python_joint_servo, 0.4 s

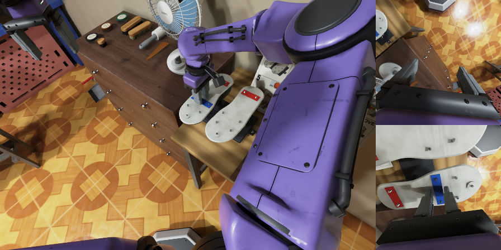R joints 115 38 42 86 -45 -73 10, 564 -266 173, 0 0 -100, -69 72 0, 28. L joints 140 -3 23 62 17 -97 51, 589 100 416, 0 0 -100, 0 100 0, 94. Torso joints 811. Base. Camera 111 -238 681, 56 5 -83, -10 -99 -13
right.servo_j([2.013, 0.663, 0.734, 1.507, -0.793, -1.266, 0.177])
right.gripper.move(0.028)
left.servo_j([2.451, -0.056, 0.396, 1.073, 0.302, -1.686, 0.891])
left.gripper.move(0.094)
torso.move(0.811)
base.move(0.000, 0.000, 0.000)

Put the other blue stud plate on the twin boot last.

right.servo_j([2.204, 0.848, 0.694, 1.636, -0.760, -1.419, 0.173])
right.gripper.move(0.033)
left.servo_j([2.451, -0.059, 0.397, 1.072, 0.303, -1.687, 0.893])
